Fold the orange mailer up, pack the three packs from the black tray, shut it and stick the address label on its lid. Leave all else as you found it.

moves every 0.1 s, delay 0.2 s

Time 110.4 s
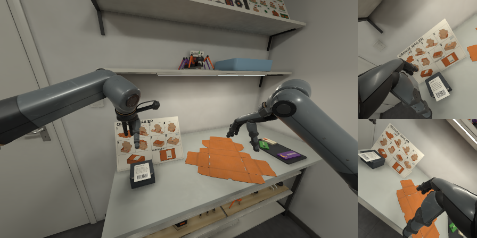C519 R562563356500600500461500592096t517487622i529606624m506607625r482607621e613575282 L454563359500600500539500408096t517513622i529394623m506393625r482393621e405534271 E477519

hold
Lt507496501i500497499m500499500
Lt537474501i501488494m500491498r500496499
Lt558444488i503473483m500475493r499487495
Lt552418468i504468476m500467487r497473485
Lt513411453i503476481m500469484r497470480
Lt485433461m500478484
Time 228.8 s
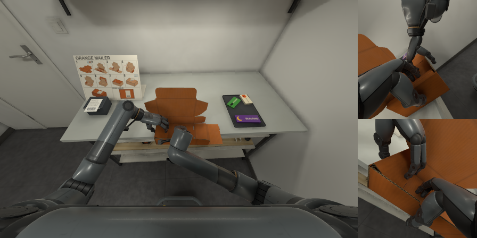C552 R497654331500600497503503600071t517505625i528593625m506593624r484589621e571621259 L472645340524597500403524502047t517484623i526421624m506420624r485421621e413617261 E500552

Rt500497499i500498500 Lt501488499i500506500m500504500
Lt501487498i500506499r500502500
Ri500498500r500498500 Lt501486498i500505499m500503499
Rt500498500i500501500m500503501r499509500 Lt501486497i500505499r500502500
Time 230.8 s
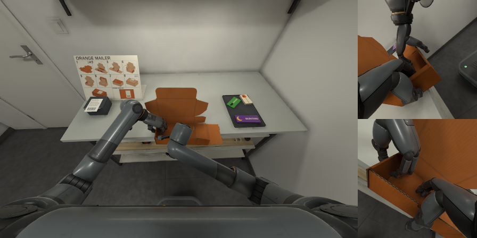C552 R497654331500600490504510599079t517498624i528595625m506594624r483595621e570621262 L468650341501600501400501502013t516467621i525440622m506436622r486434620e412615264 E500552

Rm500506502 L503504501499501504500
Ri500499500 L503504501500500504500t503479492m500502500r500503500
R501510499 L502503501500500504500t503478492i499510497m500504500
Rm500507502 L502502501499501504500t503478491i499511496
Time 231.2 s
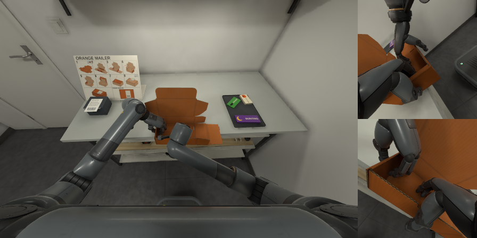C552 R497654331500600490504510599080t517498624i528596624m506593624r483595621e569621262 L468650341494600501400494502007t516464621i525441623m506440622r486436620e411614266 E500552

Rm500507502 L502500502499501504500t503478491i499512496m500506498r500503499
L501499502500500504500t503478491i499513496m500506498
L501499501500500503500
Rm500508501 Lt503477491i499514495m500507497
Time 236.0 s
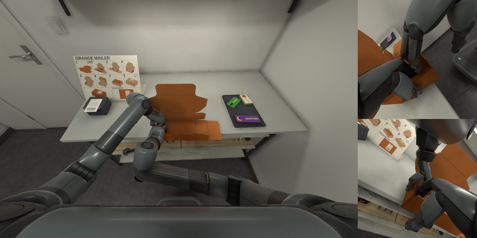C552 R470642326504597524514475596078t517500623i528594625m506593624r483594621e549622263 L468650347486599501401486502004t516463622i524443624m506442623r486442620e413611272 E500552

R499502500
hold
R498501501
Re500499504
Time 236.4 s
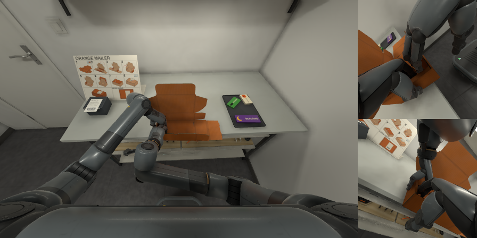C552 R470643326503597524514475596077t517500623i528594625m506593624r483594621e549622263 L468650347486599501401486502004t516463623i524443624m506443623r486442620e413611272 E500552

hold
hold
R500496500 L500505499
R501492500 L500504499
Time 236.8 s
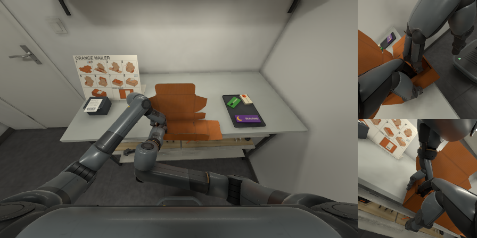C552 R470643326503597524514475596077t517500623i528594624m506593624r483594621e549622264 L468650347486599501401486502004t517464623i524443624m506443622r486442620e413611272 E500552

R499490500i500499500 L500503500
R498490500 L499502500
R496491500
R495493501 L499501500
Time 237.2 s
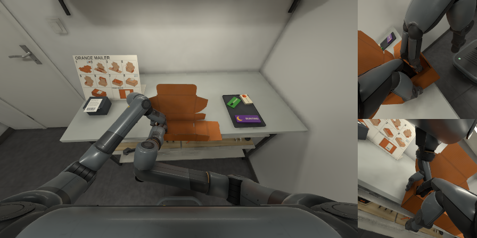C552 R471641325503597524514476596076t517500623i528592625m506593624r483594621e549622263 L468650346486599501401486502004t516463623i524443624m506443622r486442620e413611272 E500552

R496496501i500501500
hold
hold
hold
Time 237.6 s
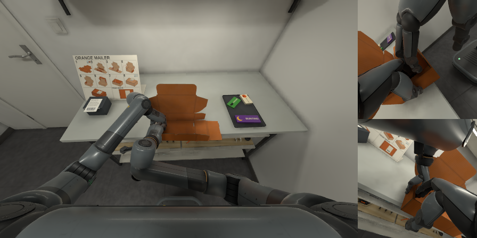C552 R469637325503597524513476596076t517500623i528592625m506593624r483594621e547621264 L468650346486599500401486503004t517463623i524443624m506443623r486442620e413611272 E500552

R501503500
R501507500
R500508500 L500502499
R500508500
R501510500
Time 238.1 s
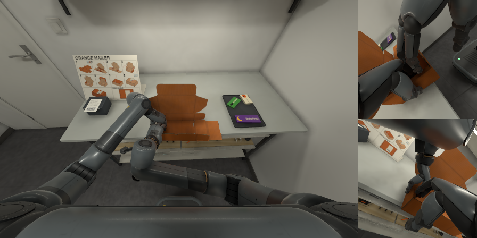C552 R469638325503597524513476596077t517500623i528593625m506593624r483594621e548621264 L468650346486599500401486503004t517463623i524443624m506443623r486442620e413611272 E500552

R501513501 L500503500
R501515502
R501517503i500497501
Ri499495501
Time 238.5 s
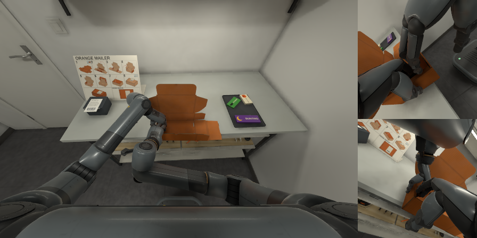C552 R469639325503596526513474596078t517500623i528596624m506593624r483594621e548622264 L468650347486599501401486502004t516463623i524443624m506443622r486442620e413611273 E500552

Ri499493502
Ri499491502
Ri499490502
R502515503i499489502
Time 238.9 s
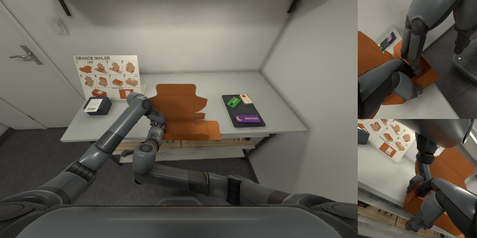C552 R469640326502596529513471595080t517500623i528599624m506593624r483594621e549622264 L468650347486599501401486502004t516463623i524443624m506443622r486442620e413611273 E500552

R502516503i499488502
R502518502i499487502
R502520502i499486502
R502521502i498484502
R503522502i498483502
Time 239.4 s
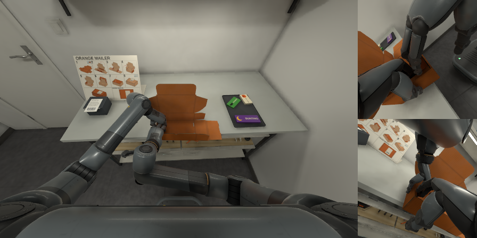C552 R468641325502595530514470594080t517500623i528599624m506593624r483594621e549622264 L468650347486599501401486502004t516463623i524443624m506443623r486442620e413611273 E500552

R503523502i498481503
Ri498479503
Ri498477503
R502521503i498475502
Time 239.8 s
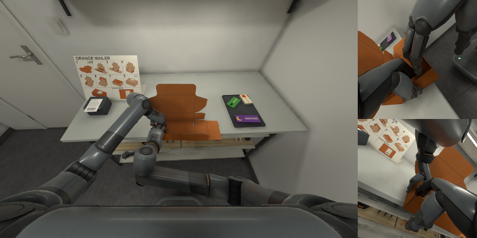C552 R469641325501595531514469594081t517500623i529601623m506593624r483594621e550622263 L468650347486599501401486502004t516463623i524443624m506443623r486442620e413612273 E500552

Ri497474502
R502520503i497472502
R503512503i497471502e498499502
R503504502i497470501e497499503
R501498502i497471501e495499502
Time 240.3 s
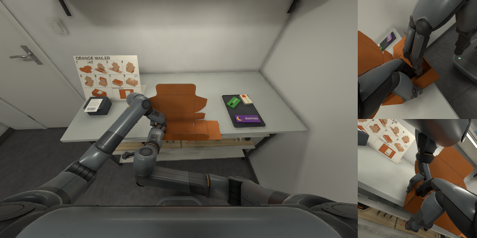C552 R468642325501595532514468594080t517500623i529600624m506593624r483594621e550622263 L467650347486599501401486502004t516463623i524443624m506443623r486442620e413611273 E500552

R501494500i497473500e494499502
R501491499i498479499
R504490501495500500500i499489499
R519489509493497500500i500505500 L500502500
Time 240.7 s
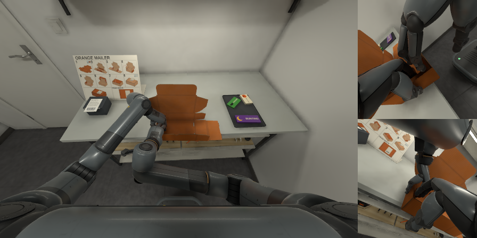C552 R469638325503596527513473595071t517500623i527581626m506593624r483594621e549621264 L468650346486599501401486503004t517463623i524443624m506443622r486442620e413611272 E500552

R537491516489495500500i502519500 Li500512495m500511494r499501500
R547496520485495501500i502521500
R548503520483495501500i501515499e528498499
R539514517483496501500i501507499e522497500
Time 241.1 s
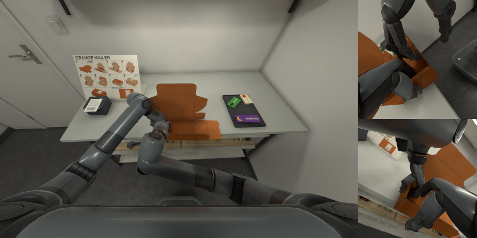C552 R478634328502599516509483598069t517500623i526577625m506593624r483594621e554621264 L468650346486599500401486503004t517463623i524443624m506443622r486442620e413611272 E500552

R528525514485497501500i500503500
R516538510490498500500
R508544506495500500500
R503536503498501500500
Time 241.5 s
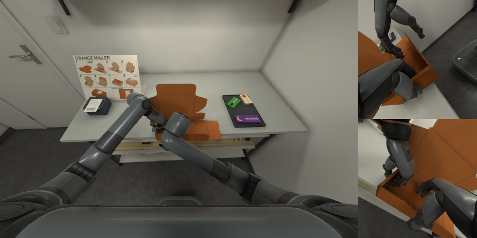C552 R495640334499600491503509600077t517500623i528593624m506593624r483594621e563621263 L468650346486599500401486502004t517463623i524443624m506443622r486442620e413611272 E500552

R501522501 Lt504483493i500509496m500508495r499501500
R500511500500500500500 Lt501494498i500503499m500503498
Rm500502501 Lt500501500i500499500m500499500r500499500
L500501501t500501500i500499500m500499500r500498500
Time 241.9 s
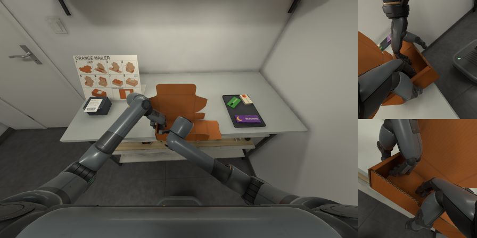C552 R497653336499599487503513599076t517500623i528592625m506592624r483594621e565622261 L468650346486599501401486502004t517463623i524443624m506443622r486442620e413611272 E500552

Ri500502499 L500500501r500499500
Ri500503499m500503501 L500499501500500499500t501500500i500499500m500499500r500498500
L500497501500500497500t501502500i500497500m500497500r500497500
Ri500504500m500504501 L498489500500499491500t501507500i501492500m500492501r499494500
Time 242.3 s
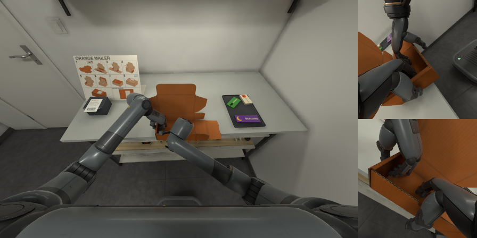C552 R497654337499599489503511599075t517500623i528591625m506592624r483594621e565622261 L468650346486599501401486502008t516466623i525441624m506441622r486441620e413612272 E500552

L497481499500499485500t500505500i500496500m500495501r500497501
Rm500505502 L496473497500499482500t500505500i500496500m500496501r500496501
Ri500504500 L496470497499498482500t500501500m500500501
Rm500505502 L495476498499497482500m500500501
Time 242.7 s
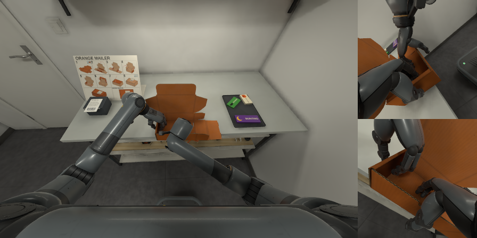C552 R497654337499599490503510599076t517500623i528592625m506592624r483594621e565622261 L468645346499600501400499502019t517471623i525435624m506435623r486436620e411612270 E500552

Ri500504500 L493484499500496482500t500499501i500501501r500501500
Rm500506502 L483491500501494483500t500496500i500501500m500499500r500501500
Ri500502500 L472497500502491484500t500499500i500501500m500502500r500502500e500509476
Rm500507502 L463501500502490485500t500497499i500502499m500501500e500509475
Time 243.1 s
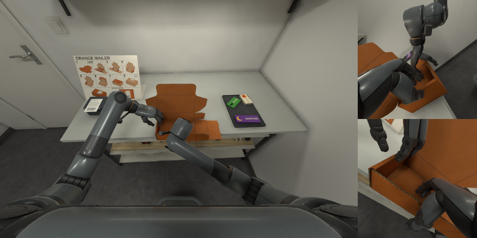C552 R497654337499599490503510599077t517500623i528595625m506592624r483594621e565622261 L466634344526597502403526498021t517472623i525434624m506435624r486434621e410615264 E500552

Ri500499500 L459502502502490485500t501493498i500505499m500503499r500502500
Ri500498500m500508502 L462502505502489485500t500500501i500499500m500499500
Ri500497500 L469501509501490486500t501494498i500503499m500502499
L481500520501492490500t501487496i499506498m500504499
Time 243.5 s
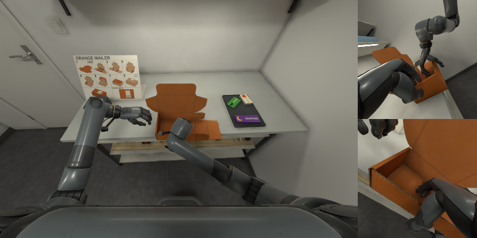C552 R497653337499599490503510599078t517500623i528596625m506592624r483594621e565622261 L452632344547588510414548486015t517468623i525437624m506436624r486436621e410618254 E500552

Rm500509501 L491500534501494494500t499500500i500499500m500499500
L495500546500496497500t500497499i500501500m500500501
L496500551500497498500t499510503i500496502
Rm500509501 L499499545500497499500t500501501i500499501
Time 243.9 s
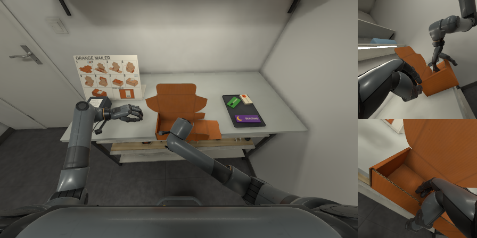C552 R497653337500599490503510599077t517500623i528593625m506592625r483594621e565622261 L443631353559578519425562477003t518459621i525441623m506439623r486437621e411618256 E500552

L507499536500497500500t501495499i500503499m500502499
Rm500511501 L525499525501497500500t500503501i500500501m500501500
L540499515
L530500508i500498501m500499501
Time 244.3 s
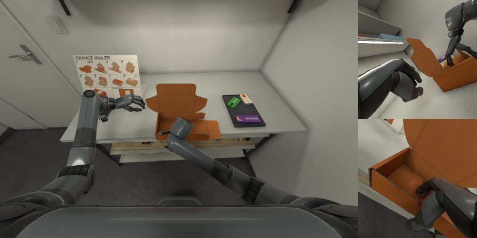C552 R497653337500599490503510599077t517500623i528593625m506592624r483594621e565622261 L444630371561577521428564474009t517464622i525438624m506438624r486437621e413611273 E500552

L511501504
Rm500511502 Lt500502500
Lt500501500
Rm500512502
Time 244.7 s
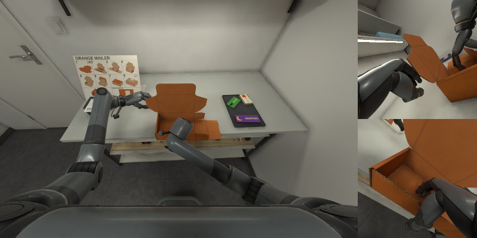C552 R497653337499599490503510599077t517500623i528594625m506593624r483594621e564622261 L455629375560576523428564473013t517468624i525438625m506438625r486437621e417612275 E500552

Rm500512501
L500502503
L500503504
hold
